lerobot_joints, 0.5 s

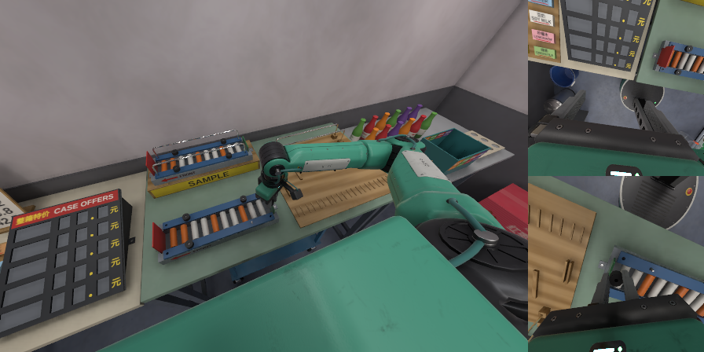R joints 62 48 -76 129 -109 96 -133, 420 -175 944, 0 0 -100, -52 86 0, 23. L joints 19 104 -1 132 112 -94 41, 352 413 1173, 0 0 -100, 0 -100 0, 110. Torso joints 690. Base. Head -22 50. Camera 125 -28 1476, 59 -24 -77, -37 -93 0
{"right_j1.pos": 62.5, "right_j2.pos": 47.8, "right_j3.pos": -76.4, "right_j4.pos": 129.2, "right_j5.pos": -109.0, "right_j6.pos": 95.8, "right_j7.pos": -132.8, "right_grip.pos": 21, "left_j1.pos": 19.1, "left_j2.pos": 104.1, "left_j3.pos": -1.2, "left_j4.pos": 132.3, "left_j5.pos": 112.2, "left_j6.pos": -94.2, "left_j7.pos": 40.6, "left_grip.pos": 100, "t1.pos": 689.6, "forward.pos": 0.0, "left.pos": 0.0, "turn_left.pos": 0.0, "pan.pos": -22.0, "tilt.pos": 49.9}

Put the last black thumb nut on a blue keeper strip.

{"right_j1.pos": 64.2, "right_j2.pos": 37.8, "right_j3.pos": -80.6, "right_j4.pos": 128.5, "right_j5.pos": -110.5, "right_j6.pos": 97.0, "right_j7.pos": -145.0, "right_grip.pos": 13, "left_j1.pos": 19.2, "left_j2.pos": 104.0, "left_j3.pos": -1.3, "left_j4.pos": 132.3, "left_j5.pos": 112.2, "left_j6.pos": -94.2, "left_j7.pos": 40.6, "left_grip.pos": 100, "t1.pos": 689.6, "forward.pos": 0.0, "left.pos": 0.1, "turn_left.pos": 0.0, "pan.pos": -21.9, "tilt.pos": 49.9}
